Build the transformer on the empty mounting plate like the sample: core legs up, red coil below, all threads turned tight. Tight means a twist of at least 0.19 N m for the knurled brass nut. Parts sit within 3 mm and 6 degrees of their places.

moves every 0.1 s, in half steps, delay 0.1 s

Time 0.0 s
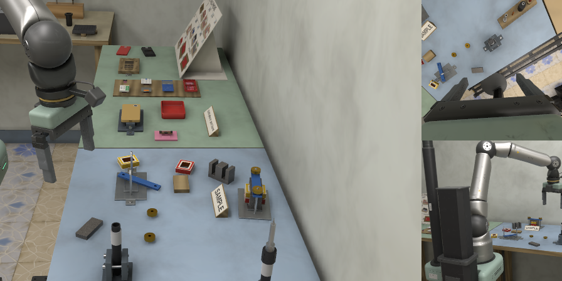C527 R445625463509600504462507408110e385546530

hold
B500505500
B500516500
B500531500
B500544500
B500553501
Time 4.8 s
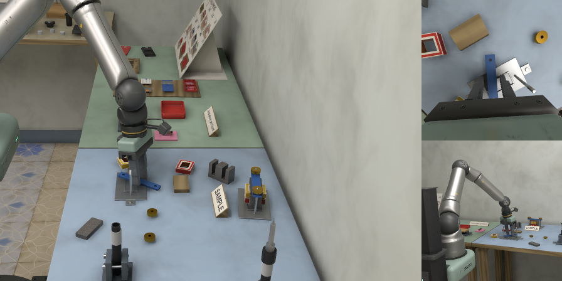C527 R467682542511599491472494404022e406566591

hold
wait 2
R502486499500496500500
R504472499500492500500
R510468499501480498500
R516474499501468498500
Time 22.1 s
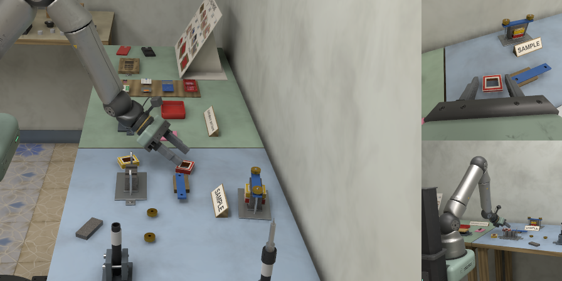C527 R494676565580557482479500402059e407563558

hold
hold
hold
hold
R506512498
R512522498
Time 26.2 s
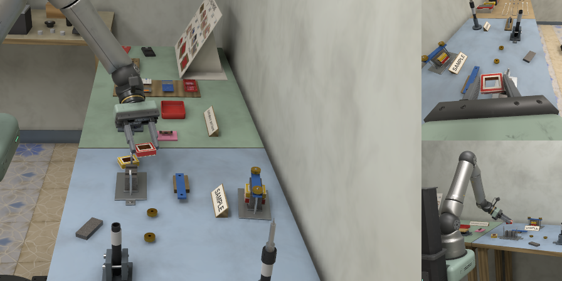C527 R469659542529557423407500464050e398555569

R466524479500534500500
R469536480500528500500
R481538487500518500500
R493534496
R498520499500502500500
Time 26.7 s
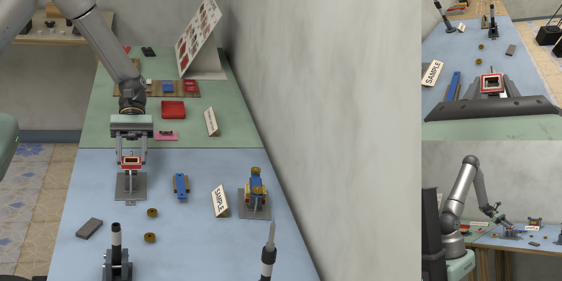C527 R462667538509557418401500488050e405560570

R500506500
hold
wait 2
R500500500
R498504501499500498500
R498508501
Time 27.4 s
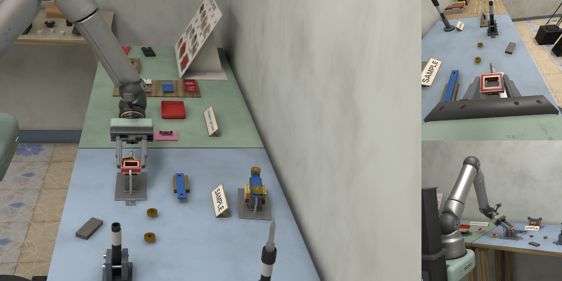C527 R462669538509557418401500489050e407562570

R500510500
R500510500
R500510500
R500510500
R500510500
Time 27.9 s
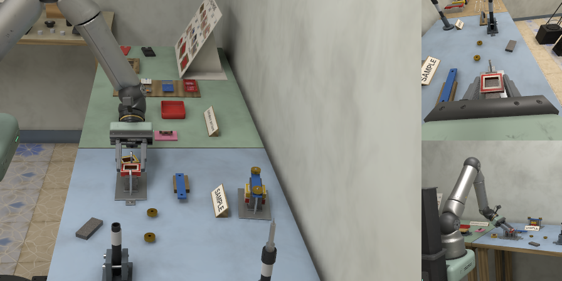C527 R462672538510556418401500489050e408563570

R500510500
R500512500
R500512500
R500510500
R500510500
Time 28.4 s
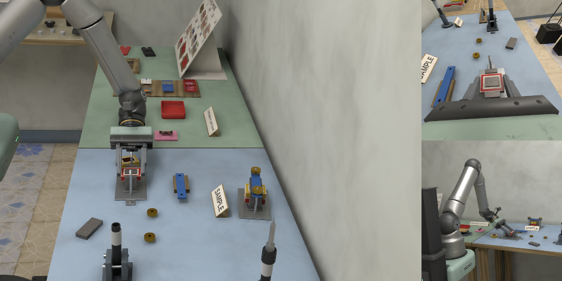C527 R462675538509556418401500489050e411565571

R500510500
R500510500
R500510500
R500510500
hold
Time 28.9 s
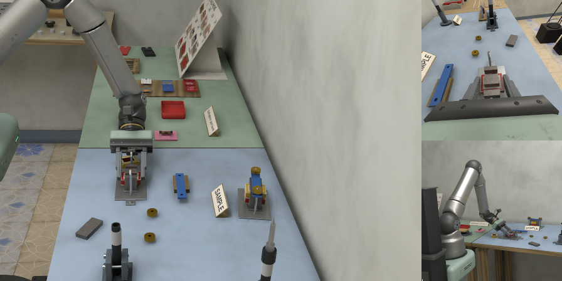C527 R462678538509556418401500489050e412567571

hold
R500502500500500500515
hold
hold
hold
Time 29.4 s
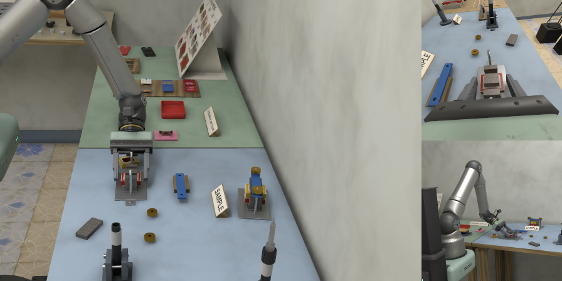C527 R462679538509556418401500489065e413568571

R501494502
R501480502
R498464513502496499500
R489454541502486501503
R483456570502478501506e452460512
R479476592504470501500
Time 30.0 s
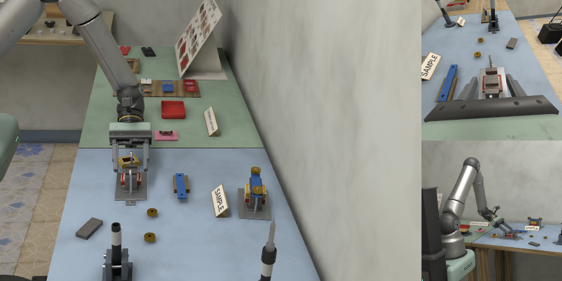C527 R461672542513557419401500484067e407562572

R477500599505468503503
R477520599505468503500
R482532580505474503500
R490536545502486501500
R497534518
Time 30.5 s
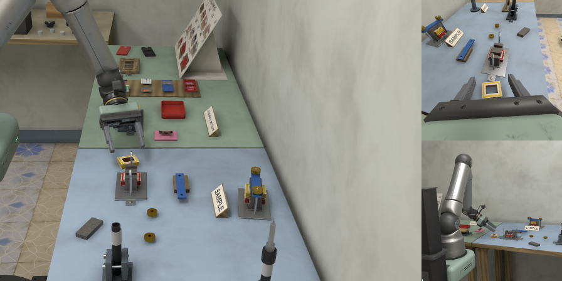C527 R455673567534561428410500457074e401558580

R499520504500498500500
R500504500
hold
hold
R500500500
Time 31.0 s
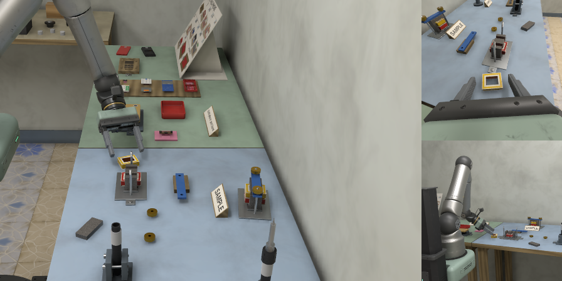C527 R455677569536561429411500455074e404561582

hold
R503508495
R505520490
R507524488
R505524488
R504516493
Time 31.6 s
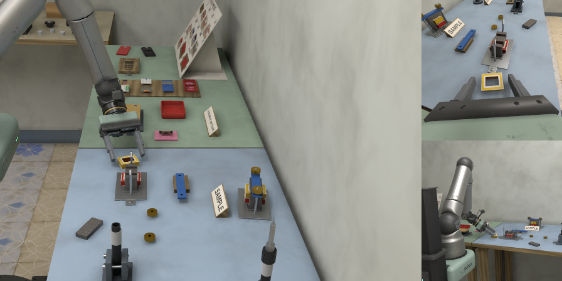C527 R456680567536561429411500455074e406563582

hold
hold
R500500500500500500460
R500500500500500500460
R500500500500500500460
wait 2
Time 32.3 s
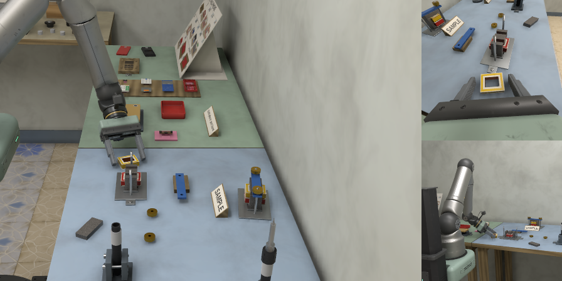C527 R456682566536561429411500455074e408564582

hold
R500500500500500500490
R500500500500500500490
R500500500500500500490
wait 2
R500486500
R500466500
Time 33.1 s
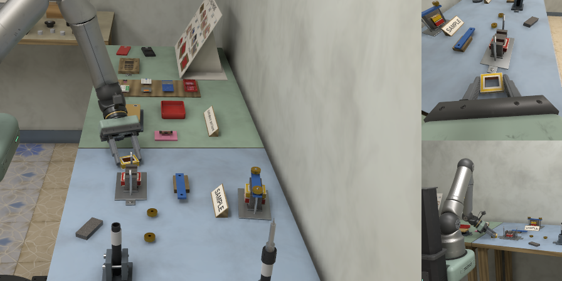C527 R456682566536561429411500455050e408564582

R500438500
R501416496500502500500
R502408480500508500500
R507416462500514500500
R514442435500522500500
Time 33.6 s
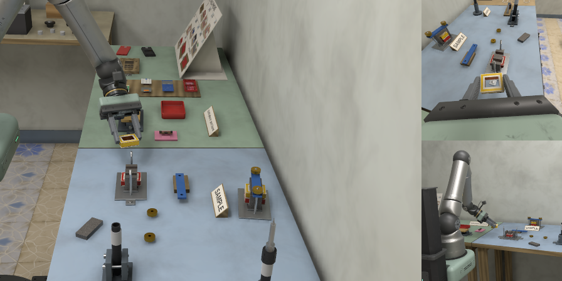C527 R457662564533561428409500458050e395554577

R518472413500530500500e504500465
R519498409498532501500e530514468
R516516416498530499500
R513536440499520498500
R507552462500512500500
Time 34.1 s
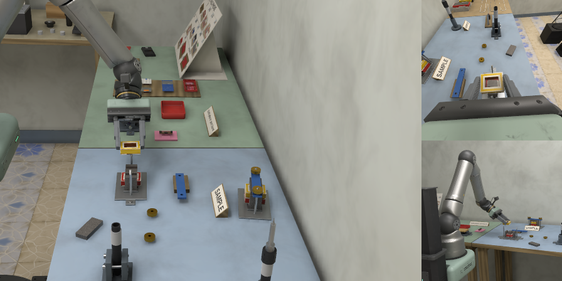C527 R461660541513561422401500484050e396554569

R503548482
R501536496500502500500
R498518501
hold
R500500500
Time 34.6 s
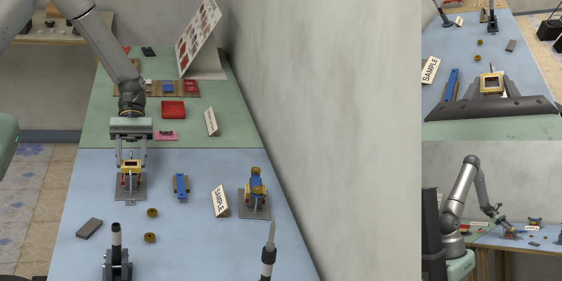C527 R462669538510561421401500488050e405560568

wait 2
R500502500
R498504501498502501500
R498506501
R500508500
R500510500
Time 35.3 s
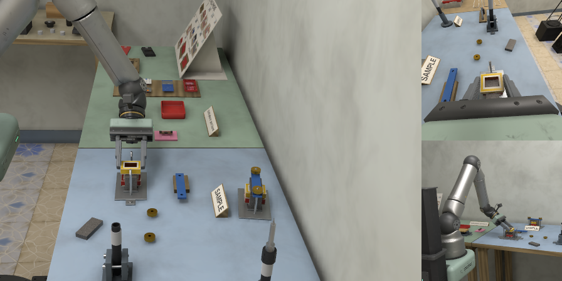C527 R462670538509561421401500489050e406561569

R500512500
R500512500
R500510500
R501510502
R501510502
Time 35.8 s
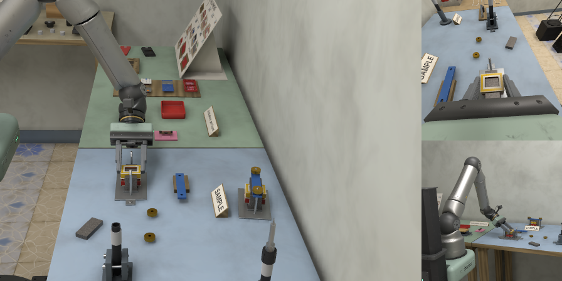C527 R462673538509561421401500489050e408563569

R500508500
hold
hold
R498502501500500500515
hold
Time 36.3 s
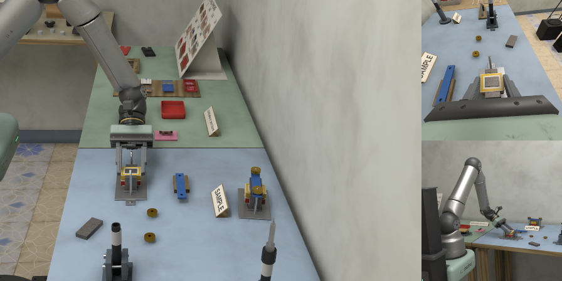C527 R462675538509561421401500489050e409564569

R500502500
hold
R500496500
R500482500
R499464496500502500500
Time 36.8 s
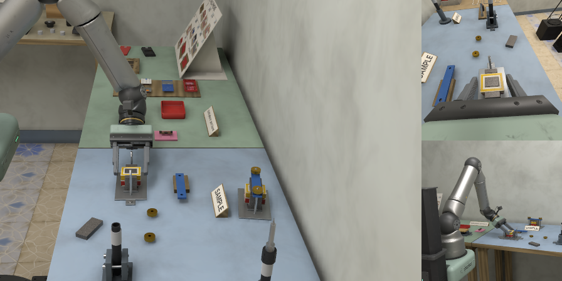C527 R462674538509561421401500489065e409564569

R493438483500506500500
R488424466500510500496
R477442436500518500500
R470470413500526500500
R466488402500530500500
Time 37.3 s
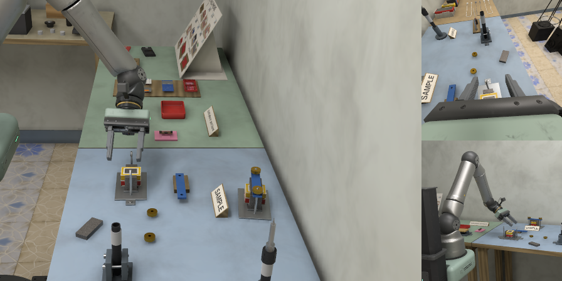C527 R458659527500561421400500500061e399556566

R463496398498532501495
R464502400498532501500e508510458
R465508404498530501500
R468526414498526501500
R475548432500520500500
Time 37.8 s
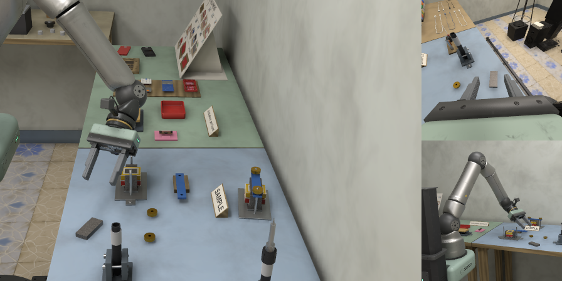C527 R448660500477560423404500529056e400557555

R485568458500512500500
R495576483
R501562496500502500500
R500540500
R499520502
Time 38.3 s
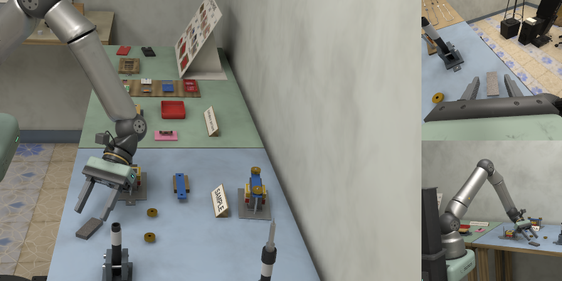C527 R445677492470560426407500537056e410567549

R501506502
hold
hold
R498508494
R497518489
R496522487
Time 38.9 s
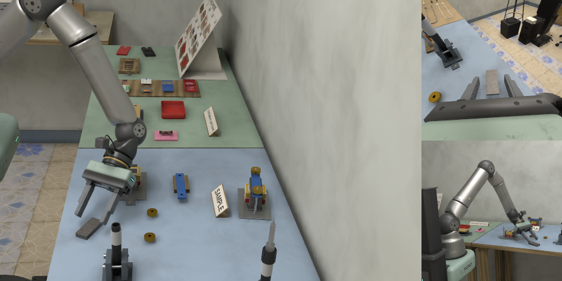C527 R445679492471560426407500537056e412569549

R497518489
R498510494
R499504498
hold
R500500500500500500460
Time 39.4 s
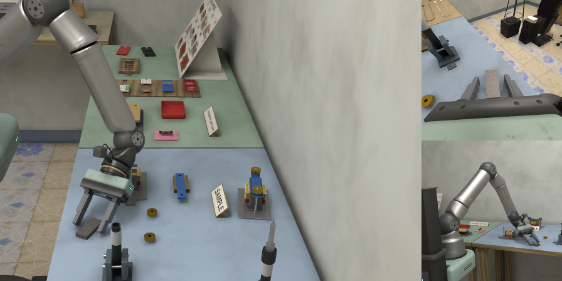C527 R444683490470560426407500537056e414572548

R500500500500500500460
R500500500500500500460
R500500500500500500471
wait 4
R500484500
R500464500
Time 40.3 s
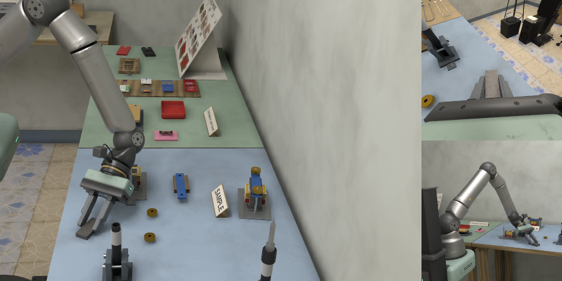C527 R444683490470560426407500537029e414572548

R498434501
R501408502
R504398513498496499500
R511406528498490501500e443450519
R522432558500482500500
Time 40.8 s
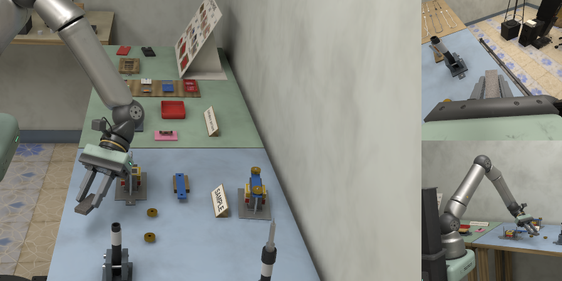C527 R444664491472560425406500535029e403561551

R529462583500476500500
R536484598498472501500
R536496600500472500500
R539500601500470500500
R537502602500470500500
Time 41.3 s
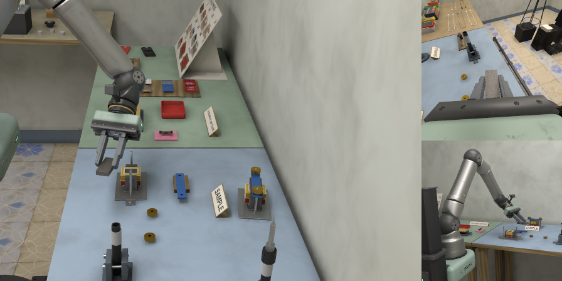C527 R453653513490560421401500513029e395554560

R536508598500472500500
R532518586500474500500
R520538559500482500500
R509554529500492500500
R505558509
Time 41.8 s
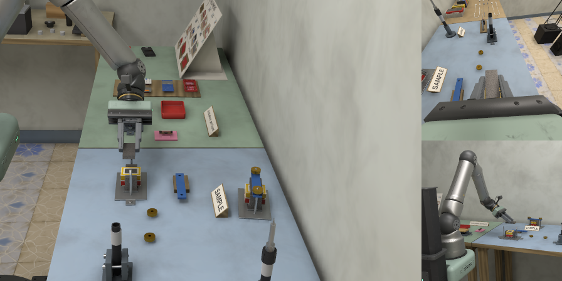C527 R461658537509560420401500489029e398555568

R502554501e535526498
R500538500
R498522499
R498510501
hold
